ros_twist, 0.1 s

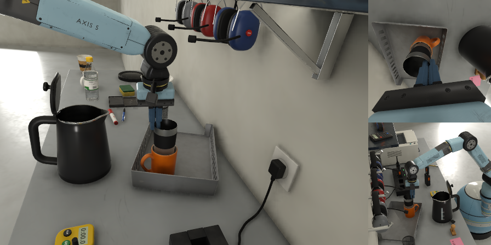R 341 -713 185, 12 -6 -99, 11 99 -5, 6. Camera -256 -581 518, 83 -31 -46, -30 -95 10

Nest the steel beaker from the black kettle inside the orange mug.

twist: {linear: {x: 0.004, y: -0.001, z: -0.095}, angular: {x: 0.00, y: 0.00, z: 0.00}}
gripper: {position: 0.000}
